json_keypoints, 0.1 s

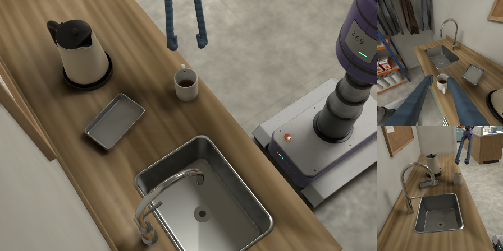R 633 -306 191, 33 62 -72, 83 -55 -10, 66. Camera 1102 457 1383, -23 -38 -90, -82 57 -3
{"arm": {"points": [594.0, -380.0, 277.0, 597.9, -282.3, 195.3, 668.7, -329.7, 186.8]}}

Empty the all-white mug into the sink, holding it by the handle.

{"arm": {"points": [589.2, -423.0, 246.3, 592.4, -321.1, 169.9, 667.2, -362.5, 165.7]}}
